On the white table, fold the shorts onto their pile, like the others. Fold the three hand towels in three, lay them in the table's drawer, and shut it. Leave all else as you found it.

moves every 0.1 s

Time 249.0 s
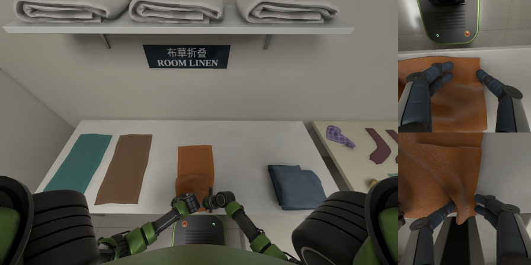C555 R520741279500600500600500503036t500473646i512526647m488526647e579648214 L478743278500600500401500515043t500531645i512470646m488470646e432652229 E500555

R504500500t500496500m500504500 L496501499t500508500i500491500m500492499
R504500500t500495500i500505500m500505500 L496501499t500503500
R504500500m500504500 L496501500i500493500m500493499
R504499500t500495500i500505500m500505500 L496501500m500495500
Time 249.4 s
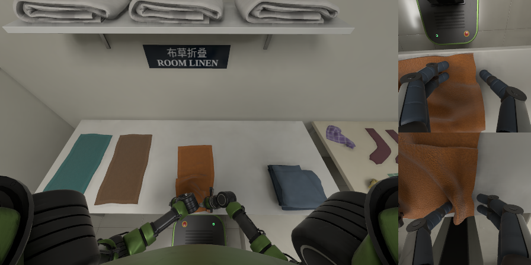C555 R522741279500600500600500503047t500468646i512531647m488531647e578648213 L477743278500600500401500515057t500537645i512463646m488463645e432651228 E500555

R504499500t500496500i500504500m500504500 L496500500t500502500i500494500m500494500
R504499500t500495500i500505500m500505500 L497501500m500495501
R504500500t500496500i500504500m500504500 L497501500t500504500i500493500m500494501
R504500500t500495500i500505500m500505500 L497501499i500495501
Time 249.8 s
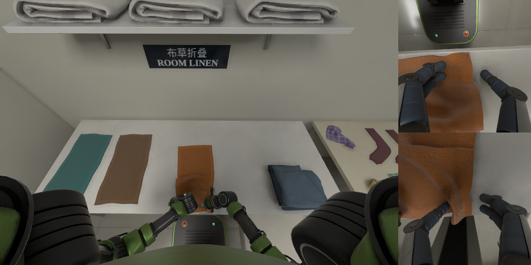C555 R523741280500600500600500503057t500462646i512536647m488536647e577648212 L476743279500600500401500515064t500539645i512458646m488457646e431651227 E500555

R504500500t500496500i500504500m500504500 L496501499t500505500i500494500m500494500
R504500500t500495500i500506500m500505500 L496501499i500495500m500495500
R503500500t500496500m500505500 L496501499t500505500i500494500m500494500
R503500499t500495500i500505500m500506500 L496501499t500504500
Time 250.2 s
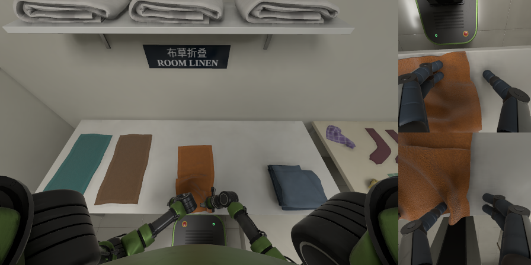C555 R524741280500600500600500503068t500457646i512542647m488542647e577648211 L475743278501600500401501515074t500544645i512452646m488452646e431651226 E500555

R503500499i500504500m500504500 L496501499i500497501
Li500500501m500499501
Lm500500501
Li500503501m500502501
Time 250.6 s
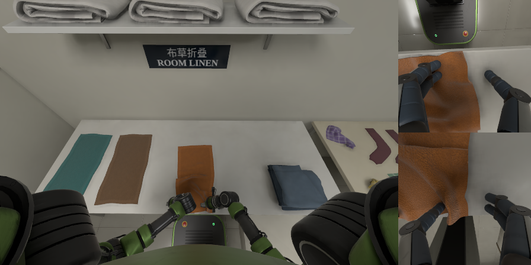C555 R525741280500600500600500503075t500454646i512545647m488545647e576647211 L474743278501600500401501515079t500546645i512450647m488450647e431651226 E500555

Li500504500m500503500
Li500505500m500504500
Li500505500m500504500
Li500505500m500504500
Li500505500
Lm500503500
Lm500503500
Li500503501
R502500500
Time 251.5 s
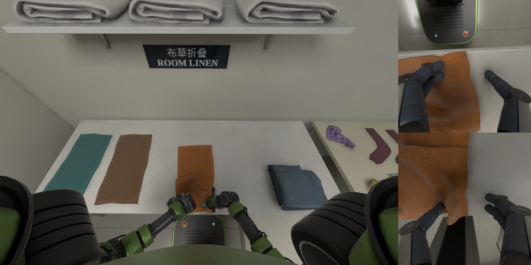C555 R525741280500600500600500503075t500454646i512545647m488545647e576647211 L474743278501600500401501515074t500546645i512455647m488455646e431651226 E500555

R504501500
R508501500
R512502500
R516501501
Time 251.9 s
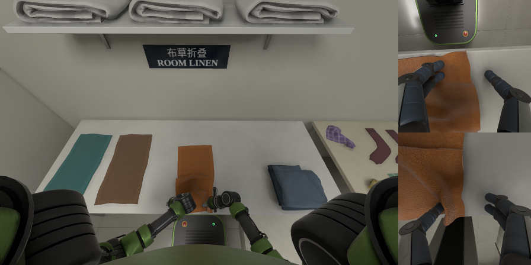C555 R527742280500600500600500503075t500454646i512545647m488545647e575647209 L474743278501600500401501515074t500546645i512455647m488455646e430651226 E500555

R520501500
R522500500 Li500502500
R523500500
R524500500 Lm500500501
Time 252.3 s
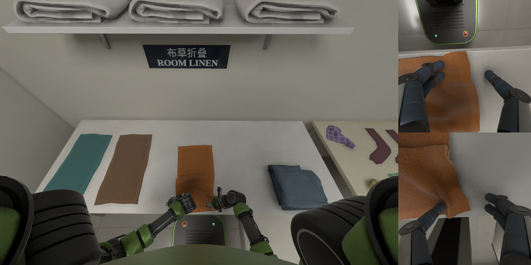C555 R534742280500600500600500503075t500453646i512545647m488545647e570647206 L474743278501600500401501515074t500546645i512455647m488455646e430651226 E500555

R524500501
R523500501
R521500501 Li500501500
R518500500
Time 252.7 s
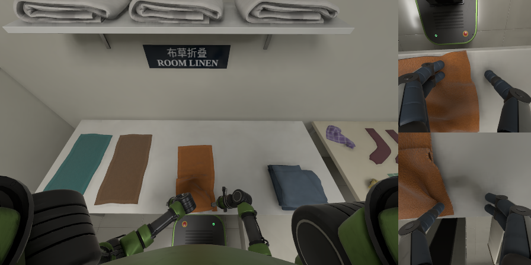C555 R541742280499600500600501503075t500453646i512545647m488545647e563646204 L474743278501600500401501515074t500546645i512455647m488455647e431651226 E500555

R514500500
R509500500 Lm500500499
hold
hold
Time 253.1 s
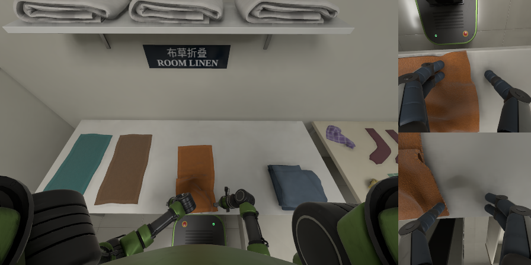C555 R544742280500600500600500503075t500453646i512545647m488545647e560646204 L474743278501600500401501515074t500546645i512455647m488455646e431651226 E500555

Li500501500
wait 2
R502495501t500499500i500501500m500501500
R503490502t500497500i500503500m500503500 Lm500500501
R505482504
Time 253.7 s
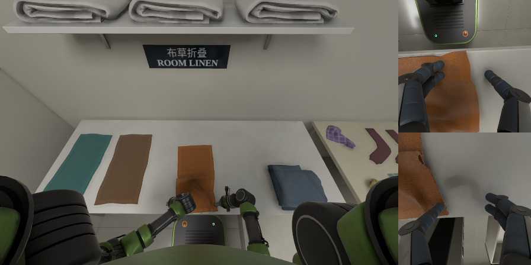C555 R545740281500600500600500503078t500452646i512547647m488547647e559646204 L474743278501600500401501515074t500546645i512455646m488455647e431651226 E500555

R506477506t500496500i500504500m500505500
R506475510t500496500i500504500
R504476514501500500500t500496500i500504500m500504500 Li500501500
R499479519503500500500t500496500i500505500m500504500 Li500500501
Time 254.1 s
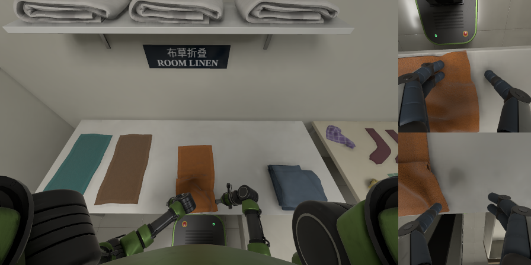C555 R546733284500600501600500503087t500447646i512551647m488551647e558646204 L474743278501600500401501515074t500546645i512455646m488455647e431651226 E500555

R493483525506500500500t500496500i500505500m500505500
R486486530507500500500t500495500i500505500m500505500
R481487535508500500500t500495500i500504500m500505500 Li500501500
R476489538508500500500t500495500i500505500m500505500 Li500500499
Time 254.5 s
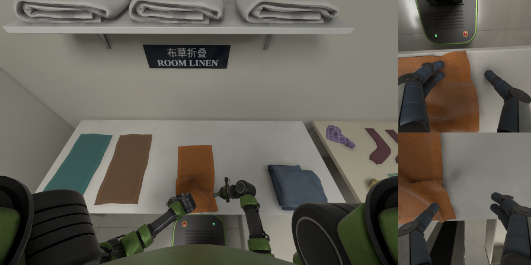C555 R542728293500600508600500503099t500442646i512557647m488557647e561647206 L474743278501600500401501515074t500546645i512455647m488455647e431651226 E500555

R472490541508500500500t500495500i500505500m500505500 Lm500499500
R469492543508500501500t500496500i500505500m500505500
R467493544508500501500t500495500i500505500m500505500
R465494544508500501500t500496500i500504500m500504500
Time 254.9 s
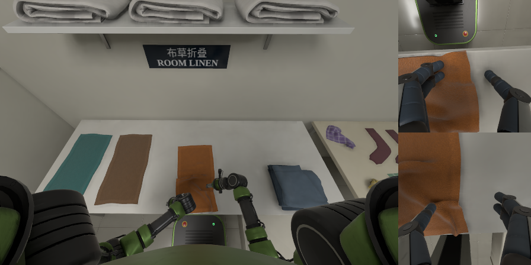C555 R533726307500599516600500503111t500436646i512563647m488563647e565650215 L474743278501600500401501515075t500546645i512454646m488454647e431651226 E500555

R465495544508500500500t500495500i500505500m500505500 Li500500501
R466496543508500500500t500496500m500504500
R467498542508500500500t500496500i500504500m500504500
R466500543508499500500
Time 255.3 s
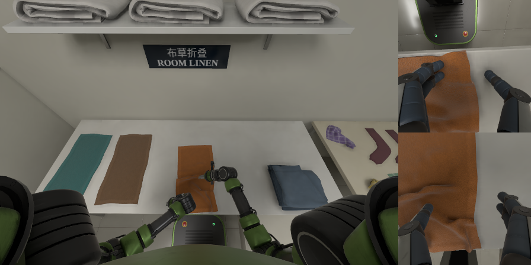C555 R522725321500597524600499503122t500430646i512569647m488569647e566653226 L474743278501600500401501515075t500546645i512454647m488454647e431651225 E500555

R464503544508499500500t500497500i500503500m500503500 Lm500500499
R463507544508499500500
R462511543509500499500t500497500i500503500m500503500
R463516542509500499500
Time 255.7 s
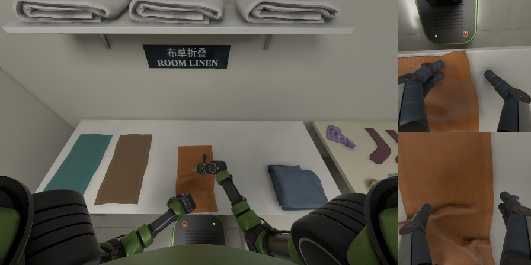C555 R511727334501595533600498503126t500427646i512572647m488572647e563654238 L474743278501600500401501515075t500546645i512454647m488454646e431651225 E500555

R465521540509500499500t500498500i500502500m500502500
R472527534509500499500 Lm500500501
R479530526507500499500
R488529516
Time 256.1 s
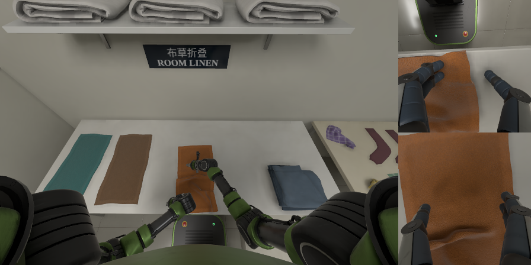C555 R502736345502591540600496503126t500425646i512574647m488574647e557654250 L474743278501600500401501515075t500546645i512454647m488454646e431651225 E500555

R494524509503500500500 Li500501500
R498516504
hold
R500503500
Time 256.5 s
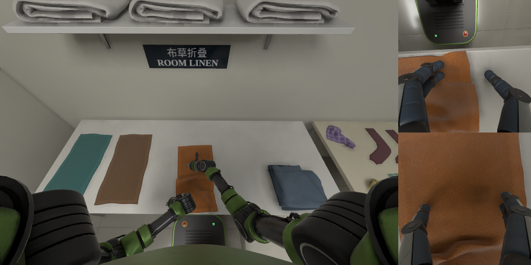C555 R501741347502591542600496503126t500425646i512574647m488574647e554653255 L474743278501600500401501515075t500546645i512454646m488454647e431651225 E500555

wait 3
Lm500501500
R501500499
hold
R500501499
hold
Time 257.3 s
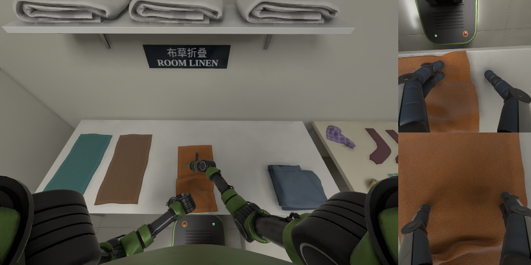C555 R501741347502591542600496503126t500425646i512574647m488574647e554653255 L474743278501600500401501515075t500546645i512454646m488455647e431651225 E500555

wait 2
R501500499
Li500501501
R501501499
R500501501
R500501505
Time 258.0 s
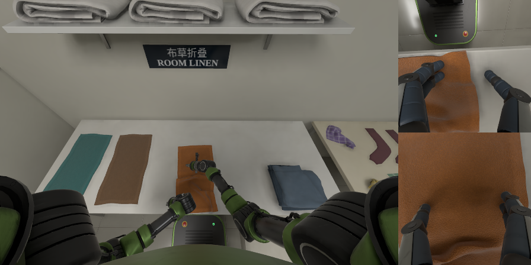C555 R501742347502591542600496503126t500425646i512574647m488574647e554653255 L474743278501600500401501515075t500546645i512455647m488455647e431651225 E500555

R500500509
R500500512 Li500501500m500500501
R500500513
R500500513
